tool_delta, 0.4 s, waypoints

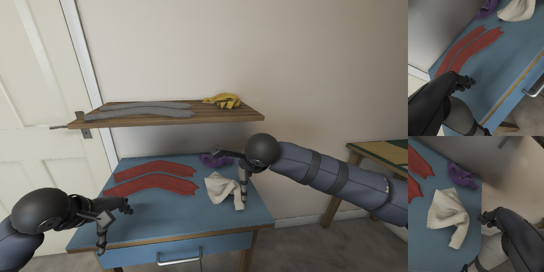R 129 367 405, 0 100 0, 17 0 98, 96, tips 15 -12 123, 21 106 124, 4 106 125, -13 107 122, -28 104 102. L -249 428 296, 0 100 0, -17 0 -98, 96, tips 15 12 123, 21 -106 124, 4 -106 125, -13 -107 122, -28 -104 102. Base. Head 10 25. Camera 1296, 0 42 91, 100 0 0

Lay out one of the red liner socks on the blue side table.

R500500499500500500500 L500500468 E501500
